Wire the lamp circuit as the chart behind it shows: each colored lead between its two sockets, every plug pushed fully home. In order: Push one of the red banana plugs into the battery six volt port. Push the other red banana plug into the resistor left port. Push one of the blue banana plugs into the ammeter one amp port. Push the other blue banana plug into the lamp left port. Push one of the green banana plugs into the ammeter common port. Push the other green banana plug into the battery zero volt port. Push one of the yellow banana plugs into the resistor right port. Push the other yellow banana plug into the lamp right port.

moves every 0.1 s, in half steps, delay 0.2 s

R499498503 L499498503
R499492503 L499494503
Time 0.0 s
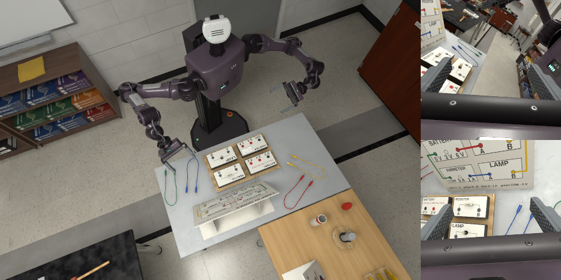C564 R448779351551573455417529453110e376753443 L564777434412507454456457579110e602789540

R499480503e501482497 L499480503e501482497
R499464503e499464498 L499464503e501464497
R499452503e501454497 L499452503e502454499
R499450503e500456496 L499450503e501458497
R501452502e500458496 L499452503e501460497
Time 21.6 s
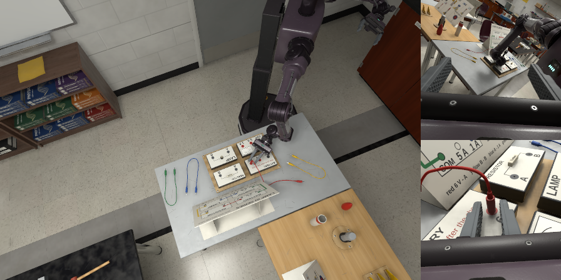C564 R533845375441536428422500563024e563748402 L692761519448507415421457545110e670772630

hold
hold
hold
hold
hold
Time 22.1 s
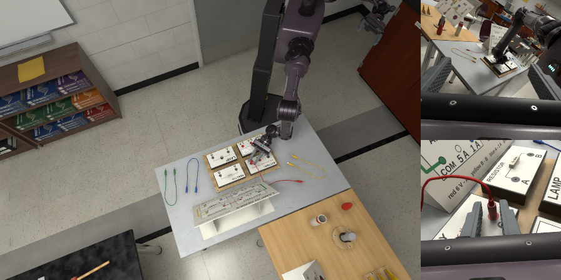C564 R533844374442539428422501563024e568744400 L692761519448507415421457545110e670772630

R499496503
R497496504
hold
hold
R498500501500500500476
hold
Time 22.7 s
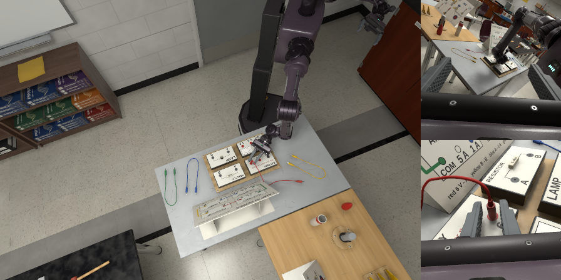C564 R532843375442539428422501563024e568743399 L692761519448507415421457545110e670772630

hold
hold
hold
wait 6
R500502500
R500504500
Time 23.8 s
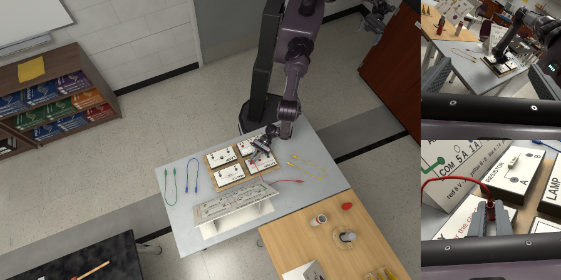C564 R532843375442539429422500563011e568744399 L692761519448507415421457545110e670772630

R500508500
R500512500
hold
hold
R500506500
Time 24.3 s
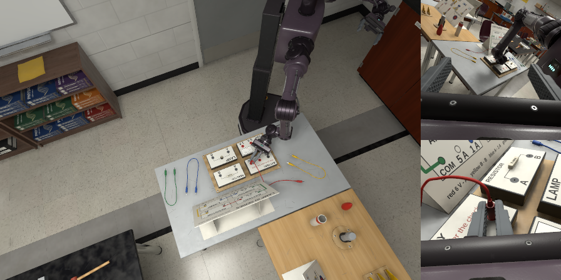C564 R532844375442538428422500563011e566745400 L692761520448507415421457545110e670772630

R500500500
R500496500
hold
hold
hold
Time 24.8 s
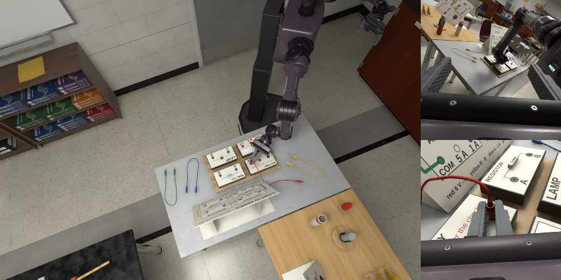C564 R532844375442540429423500563011e568743399 L692761519448507415421457545110e670772630

R500496500497500499525
hold
hold
hold
R499498503
hold
